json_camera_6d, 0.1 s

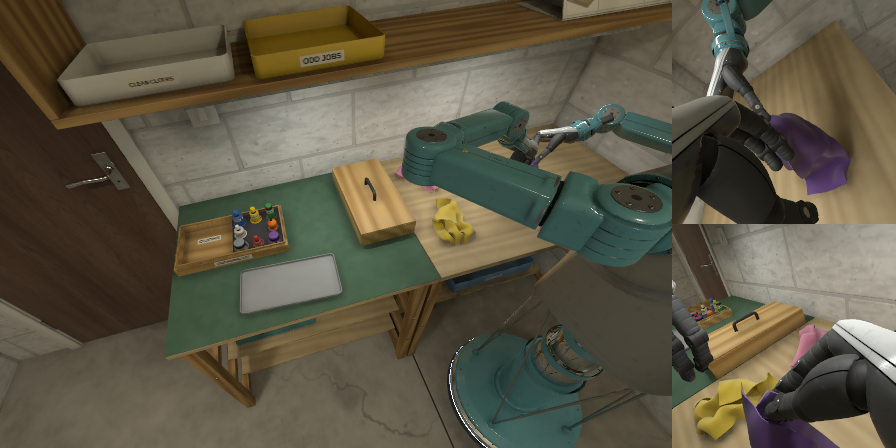R 622 -199 949, -52 85 4, -74 -47 48, 0, tips 13 42 125, 17 54 126, 2 48 126. L 517 -150 880, 9 68 73, -85 43 -31, 44, tips 15 -18 125, 21 -76 125, 4 -76 126. Base. Camera 1609, -6 -66 -75
{"right": {"position": [0.622, -0.199, 0.949], "rotation": [-0.430, -0.223, -0.875, -0.739, -0.470, 0.483], "gripper": 0.000, "thumb": [0.013, 0.042, 0.125], "index": [0.017, 0.054, 0.126], "middle": [0.002, 0.048, 0.126]}, "left": {"position": [0.517, -0.150, 0.880], "rotation": [0.526, 0.587, -0.615, -0.846, 0.435, -0.309], "gripper": 0.044, "thumb": [0.015, -0.018, 0.125], "index": [0.021, -0.076, 0.125], "middle": [0.004, -0.076, 0.126]}, "base": [0.000, 0.000, 0.000]}

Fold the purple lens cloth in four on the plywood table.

{"right": {"position": [0.624, -0.210, 0.939], "rotation": [-0.490, -0.179, -0.853, -0.702, -0.498, 0.508], "gripper": 0.000, "thumb": [0.018, 0.072, 0.113], "index": [0.020, 0.035, 0.118], "middle": [0.005, 0.040, 0.121]}, "left": {"position": [0.510, -0.147, 0.882], "rotation": [0.587, 0.479, -0.653, -0.795, 0.495, -0.351], "gripper": 0.060, "thumb": [0.015, -0.010, 0.125], "index": [0.021, -0.084, 0.125], "middle": [0.004, -0.084, 0.126]}, "base": [0.000, 0.000, 0.000]}
